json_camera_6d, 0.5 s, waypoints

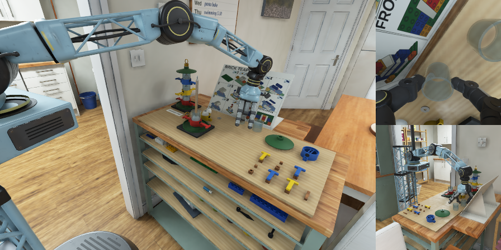R 290 -48 971, -16 85 49, -19 47 -86, 43, tips 0 -35 175, 30 119 161, 0 31 177, -30 116 164. Camera 471, 1 -88 -48
{"arm": {"position": [0.290, -0.048, 0.971], "rotation": [0.969, 0.229, -0.087, -0.188, 0.466, -0.865], "gripper": 0.043, "thumb": [0.000, -0.035, 0.175], "index": [0.030, 0.119, 0.161], "middle": [0.000, 0.031, 0.177], "ring": [-0.030, 0.116, 0.164]}}

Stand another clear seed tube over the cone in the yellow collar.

{"arm": {"position": [0.288, -0.057, 0.967], "rotation": [0.969, 0.229, -0.087, -0.188, 0.466, -0.865], "gripper": 0.028, "thumb": [0.000, -0.016, 0.171], "index": [0.030, 0.104, 0.171], "middle": [0.000, 0.004, 0.169], "ring": [-0.030, 0.110, 0.169]}}
